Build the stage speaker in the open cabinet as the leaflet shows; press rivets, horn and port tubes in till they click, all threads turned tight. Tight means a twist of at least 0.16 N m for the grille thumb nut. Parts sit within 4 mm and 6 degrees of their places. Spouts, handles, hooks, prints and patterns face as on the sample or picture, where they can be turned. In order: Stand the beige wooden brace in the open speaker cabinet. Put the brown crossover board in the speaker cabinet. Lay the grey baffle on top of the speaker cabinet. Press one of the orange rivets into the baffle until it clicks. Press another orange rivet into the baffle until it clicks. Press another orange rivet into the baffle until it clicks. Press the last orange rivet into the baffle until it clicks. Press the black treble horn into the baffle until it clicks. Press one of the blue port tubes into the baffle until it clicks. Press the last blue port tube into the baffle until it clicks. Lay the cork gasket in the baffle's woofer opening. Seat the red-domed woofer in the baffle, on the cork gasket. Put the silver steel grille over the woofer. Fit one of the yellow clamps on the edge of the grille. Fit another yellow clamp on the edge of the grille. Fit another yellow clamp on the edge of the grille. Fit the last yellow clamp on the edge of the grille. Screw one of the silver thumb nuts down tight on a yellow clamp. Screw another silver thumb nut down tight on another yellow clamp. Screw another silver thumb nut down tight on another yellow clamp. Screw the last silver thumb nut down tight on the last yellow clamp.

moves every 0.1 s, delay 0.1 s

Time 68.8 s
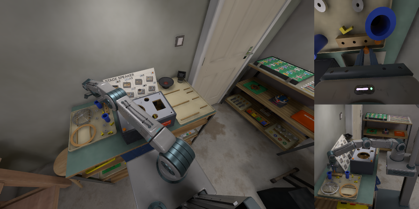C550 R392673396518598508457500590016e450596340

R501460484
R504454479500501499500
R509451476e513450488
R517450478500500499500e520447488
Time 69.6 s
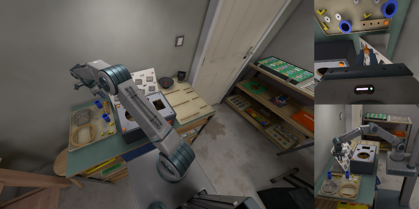C550 R406637383519598509457500590016e465557330

R550466501
R552471504500499500500
R554476506
R556480508
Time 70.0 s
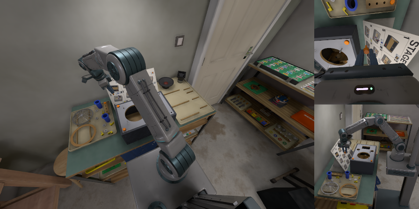C550 R427625384518598510456499590016e481542325

R557483509
R557487510
R557490511
R558494512
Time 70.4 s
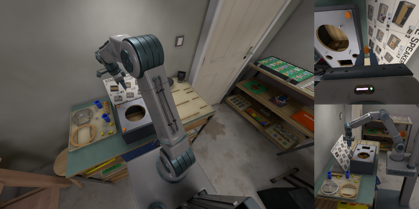C550 R450619389519598510456499590016e494533320

R559497512
R558502512e527491495
R558506511
R557511511499501500500
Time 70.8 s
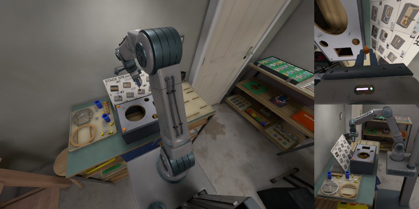C550 R474620394519598510456499590016e504529318

R556515510
R553521508500501500500
R550525506500501500500
R541527504500502500500
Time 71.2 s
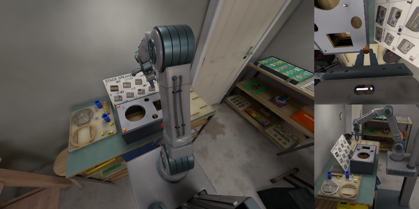C550 R495628398518598509457499590016e510529319

R531527503
R519521502
R510514501
hold
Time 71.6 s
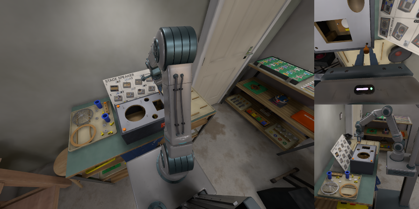C550 R505637399519598509458500591016e512531323

R500502500
hold
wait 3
R498503502500501501500
R497505503500501502500
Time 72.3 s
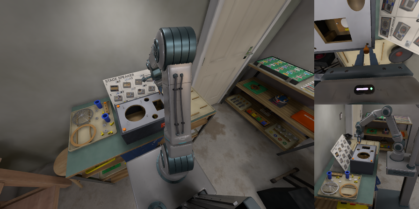C550 R505637399519598509458499591016e512531323

R498507503
R500507501
R500508500
R500509500
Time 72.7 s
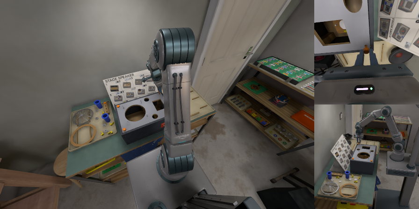C550 R504640400517598509459499591016e512532325

R500509500
R500508500
R500507500
R500508500
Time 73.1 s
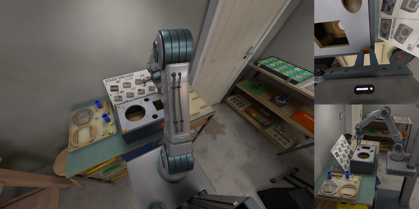C550 R504644400517598509459499591016e511533327

R500510500
R501512500
R501516500
R502520500
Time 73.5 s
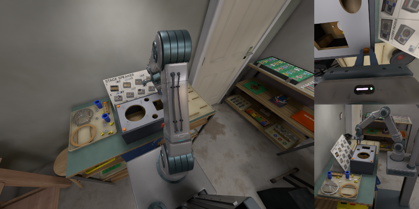C550 R504645401517598510459498591016e511534329

R502521500
hold
hold
R501511500
R500503500
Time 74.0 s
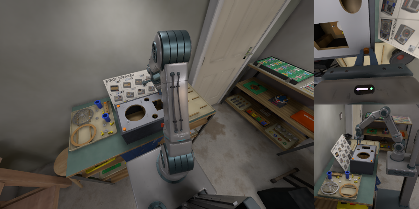C550 R504645401517598510459498591016e511534329

R500500500
R500499500
R501498500
hold
hold
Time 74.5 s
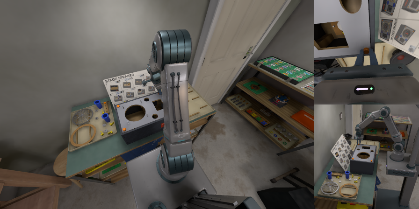C550 R504645400517598509459499591016e511533327

R500498500500500500513
hold
hold
hold
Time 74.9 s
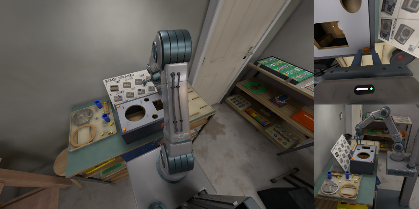C550 R504645400517598509459499591029e511533327

R500499500
R500496500
R495493500500499500500
R487490500500497499500
R474490501500495499497
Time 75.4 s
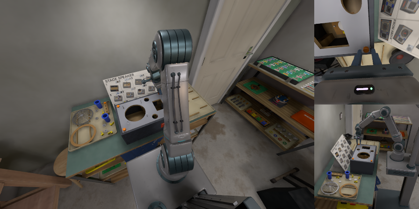C550 R502642400517598509457499591029e510533326

R461491502500493498500e489502500
R450494501501492498500e484504502
R444495499501491498500e480505502
R441494497501491499500e478505501
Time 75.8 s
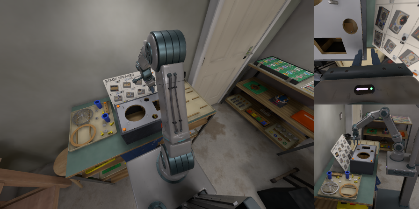C550 R483639400519598512448500585026e504534326

R441493496502492499500e477506501
R441492495502493499500e477506500
R441492494502493499500
R441492494502493500500
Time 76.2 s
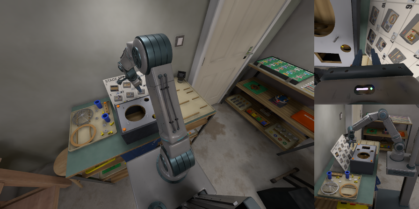C550 R459636397519597516439499579026e495536326

R441492494502493500500
R441493494502494500500
R440494494502494500500
R440496494502493500500
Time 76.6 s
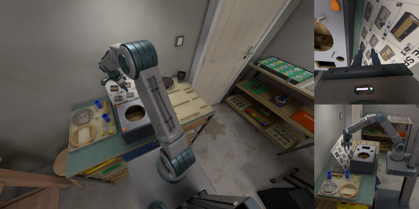C550 R435633394517596520432497573026e483542327

R440499495502492500500
R441503496502492500500
R441507497501491500500e468530508
R442513499501490500500e468535510
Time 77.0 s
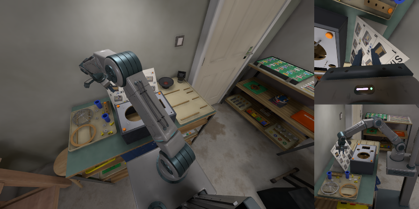C550 R411634392515596524424496565026e470552329

R445520503501490500500
R451528506501489500500
R457536509500488499500
R467543513500487499500
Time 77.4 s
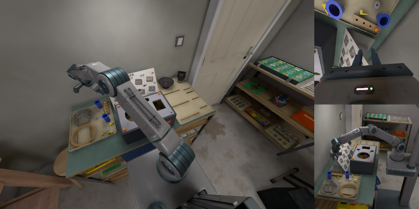C550 R390644394512596526415496553026e456570333

R476550516499488499500
R485551517499489499500
R492549518498489499500
R496540516499491499500
